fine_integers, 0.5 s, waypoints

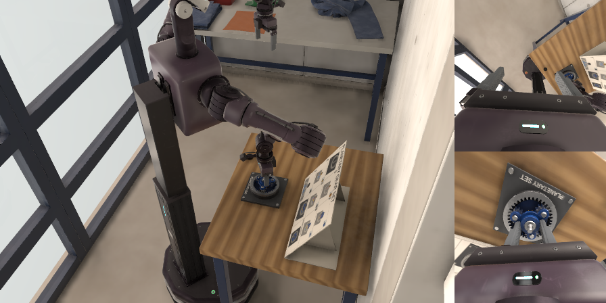R 242 -197 71, 0 0 -100, 34 94 0, 39. L 485 162 480, 0 0 -100, 0 -100 0, 110. Base. Camera -434 -1274 1428, 31 66 -68, 87 -49 -7
24169,-19736,7073,5365,30948,-9,3926,48527,16216,48022,-31405,-8,30,11000,0,0,0

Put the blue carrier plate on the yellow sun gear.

24551,-17479,12060,4279,31135,47,5426,48506,16193,48038,-31405,-7,43,11000,6,6,3
